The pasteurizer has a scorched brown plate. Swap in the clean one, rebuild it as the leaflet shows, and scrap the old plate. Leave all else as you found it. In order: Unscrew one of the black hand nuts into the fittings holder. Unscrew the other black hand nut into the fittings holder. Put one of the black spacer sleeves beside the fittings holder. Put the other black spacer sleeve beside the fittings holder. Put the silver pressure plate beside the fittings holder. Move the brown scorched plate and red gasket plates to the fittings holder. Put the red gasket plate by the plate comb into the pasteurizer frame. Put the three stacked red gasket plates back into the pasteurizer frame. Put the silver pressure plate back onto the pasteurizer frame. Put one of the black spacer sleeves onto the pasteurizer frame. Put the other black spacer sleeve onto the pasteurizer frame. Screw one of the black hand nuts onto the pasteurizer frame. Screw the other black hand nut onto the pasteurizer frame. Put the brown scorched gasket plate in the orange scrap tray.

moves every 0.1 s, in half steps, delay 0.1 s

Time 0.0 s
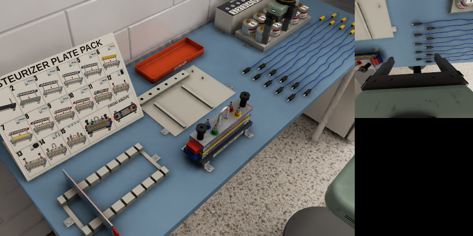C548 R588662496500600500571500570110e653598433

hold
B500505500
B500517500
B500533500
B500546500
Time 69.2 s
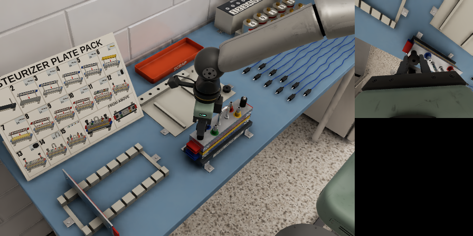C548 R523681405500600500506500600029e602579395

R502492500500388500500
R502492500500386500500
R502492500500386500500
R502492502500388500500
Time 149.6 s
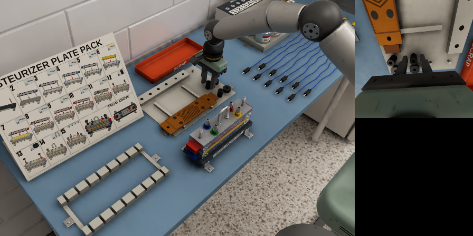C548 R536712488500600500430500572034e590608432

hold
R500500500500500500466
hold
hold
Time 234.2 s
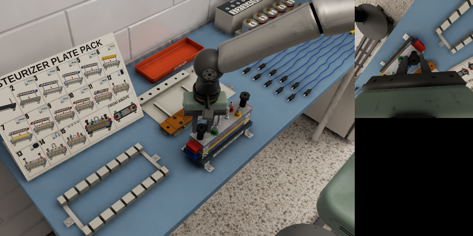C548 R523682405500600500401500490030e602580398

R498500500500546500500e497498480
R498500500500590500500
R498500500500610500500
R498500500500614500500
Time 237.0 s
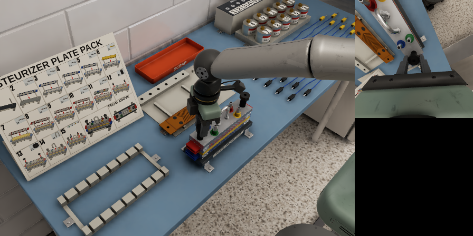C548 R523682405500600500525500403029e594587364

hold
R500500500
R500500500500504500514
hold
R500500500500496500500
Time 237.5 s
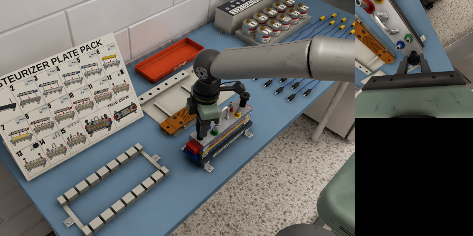C548 R523682405500600500524500403029e594587363

R500502500500452500500
R500502500500408500500e507488522
R500500500500394500500
R500498500500400500460
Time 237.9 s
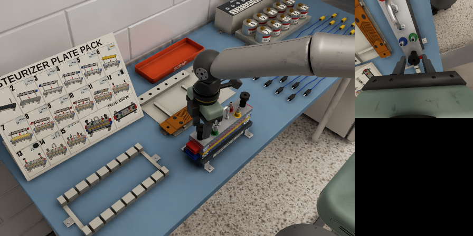C548 R523682405500600500556500417043e595586366

R500500500500438500460
R500500500500486500468
R500500500500534500500
R500500500500566500500
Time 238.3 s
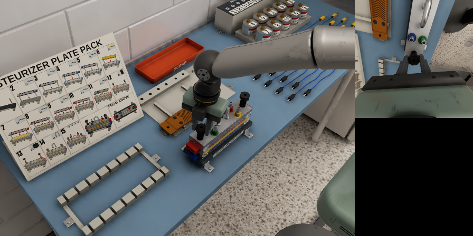C548 R523682405500600501588500452029e596584370

R500500500500552500500
R500500500500522500500
hold
hold
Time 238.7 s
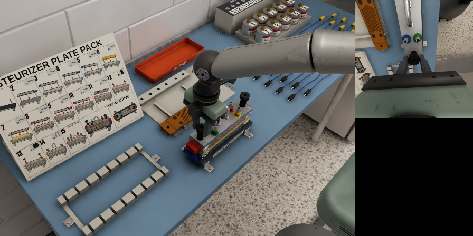C548 R523682405500600501568500427031e595585367

hold
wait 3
R502500502500502500513
hold
hold
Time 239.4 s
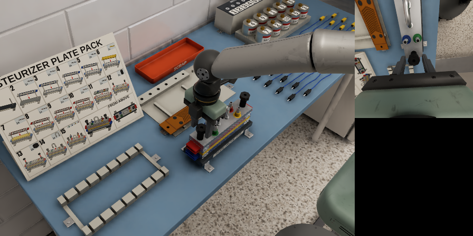C548 R523682405500600501568500427044e596585367

hold
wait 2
R498480502
R499462510500500500524
R494458542
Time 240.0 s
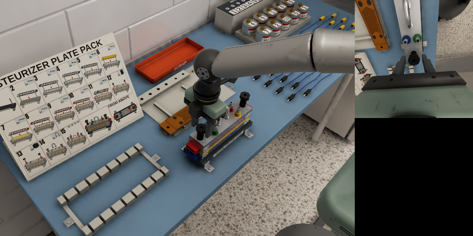C548 R523681405500600501568500426044e596584368

R490466579
R486480605500498500500
R484496619
R483514623500498500500e453540563
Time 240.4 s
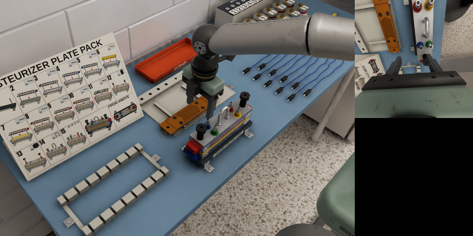C548 R521673421500600501568500427068e594585375

R482530619500498500500e451548565
R487562595500498502500e455550559
R492592569500498502500e458554546
R494606536e461552528
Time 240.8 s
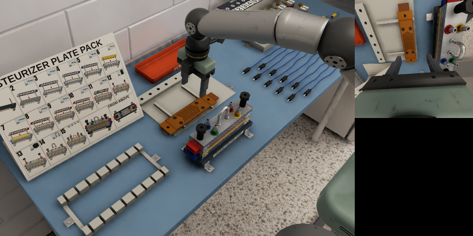C548 R518681446500600500569500428068e584595389

R497600514
R500576502
R502550500
R500522498
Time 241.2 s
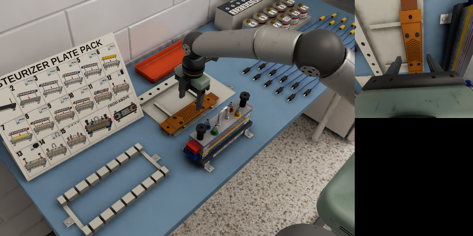C548 R517702451500600500569500428068e577605394

R500506498
hold
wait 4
R498500500
hold
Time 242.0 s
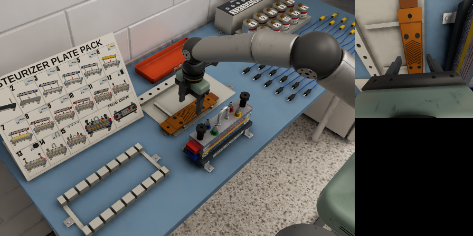C548 R517705451500600501569501428068e576606394

hold
hold
R500510500
R498522500
R498530500
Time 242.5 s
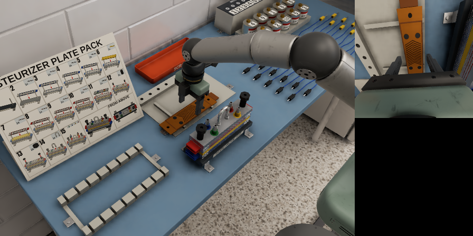C548 R517706451500600501569500428068e576607394

R498528500498500500500
R500524500
R500518500
R500508500
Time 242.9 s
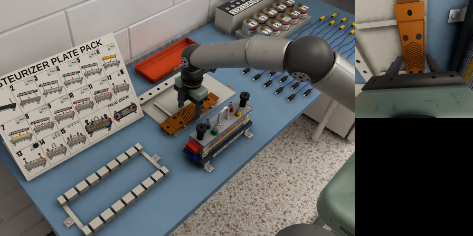C548 R517712451500600500569500428068e574610396

R500502500
R500500500500500500460
R500500500500500500460
R500500500500500500460
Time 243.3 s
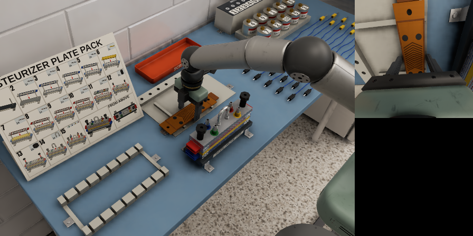C548 R517713451500600500569500428057e574610396

R500500500500500500490
R500500500500500500490
R500500500500500500490
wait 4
R500484500
R500466504
R497452514502498502500
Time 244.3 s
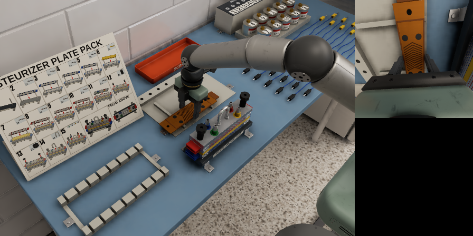C548 R517710451500600500569500428057e574610396

R492452530506498504500
R485462563511500509500
R479474593515500515500
R474482612517500519500
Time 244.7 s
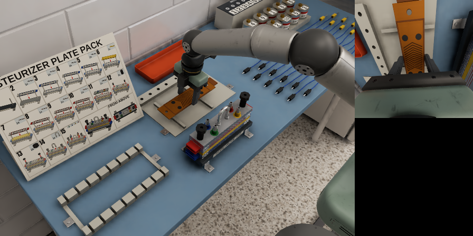C548 R515701462495600506570508429057e576607398

R472482616519498521500
R470484620521498521500
R470488620521500521500
R470494620519500521500
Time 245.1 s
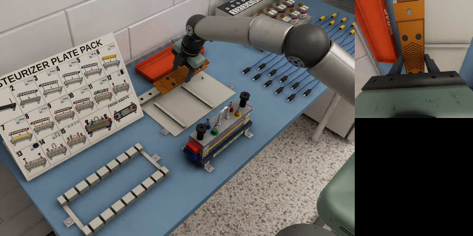C548 R509698488480596520568528432057e577611410

R472498618519498521500
R474502608519498519500
R479504591517500517500
R483504565511500513500
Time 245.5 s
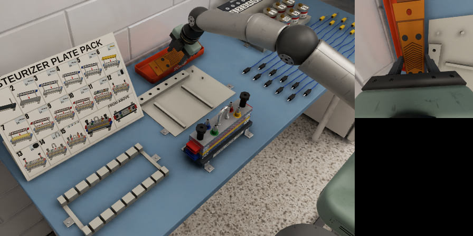C548 R503697513467588533563547438057e578620424

R488502541506500508500
R493500520504500504500
hold
hold
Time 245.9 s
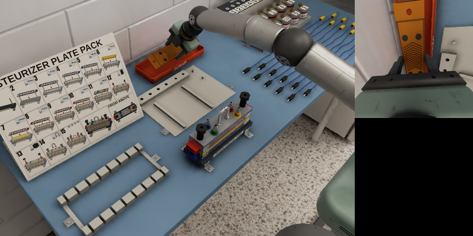C548 R501698521463585537560553440057e579627431

hold
R494512504
R489524511
R487532515
R485534513
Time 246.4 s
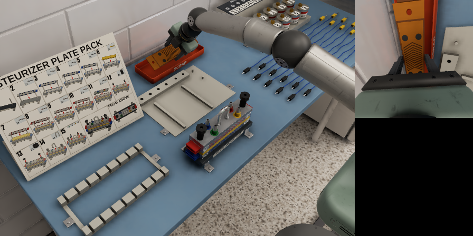C548 R500701522463585537560552440057e579630432

R485530511
R489526511
R490518509
R492516506
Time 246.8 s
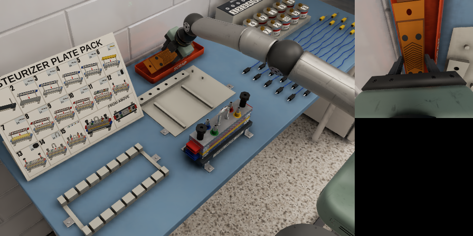C548 R497707525463585537560553440057e579641437

hold
hold
hold
hold
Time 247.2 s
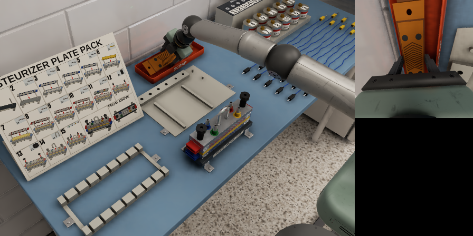C548 R496709525463585537560553440057e579645439

R500500500500500500510
R500500500500500500506
hold
hold
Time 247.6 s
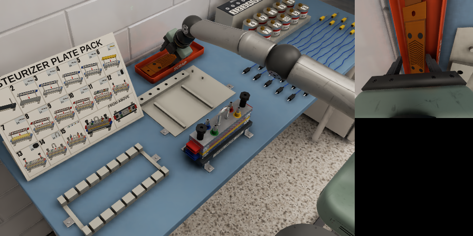C548 R496709525462585537560553440063e579645439

R500498498
R506486494
R511472489
R517460485
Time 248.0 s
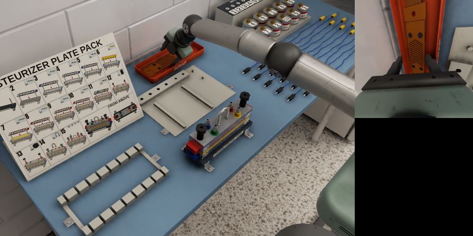C548 R497707525462585537560553440063e579642437

R523454481e496432464
R530434470
R536418464
R540414464500500500500
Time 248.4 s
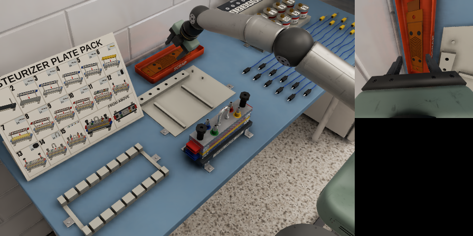C548 R503695519462585537560553440063e579626429

R538422466
R529438472
R517460483
R508482494
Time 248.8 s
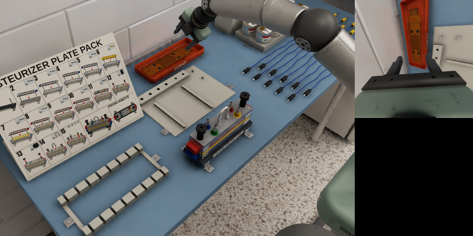C548 R510679512462585537560553441063e584607420

hold
hold
hold
hold
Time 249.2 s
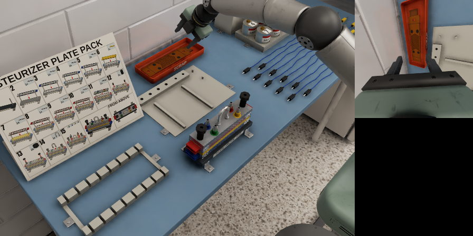C548 R511678512462585537560553440063e584605419

hold
hold
hold
hold
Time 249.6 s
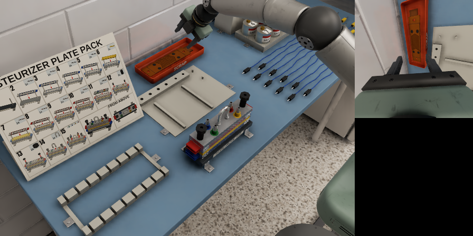C548 R511678512462585537560553440063e584605419

hold
hold
hold
hold
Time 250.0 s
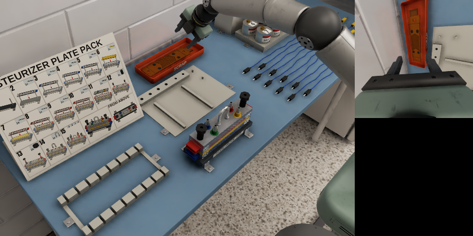C548 R511678512462585537560553440063e584605419

done
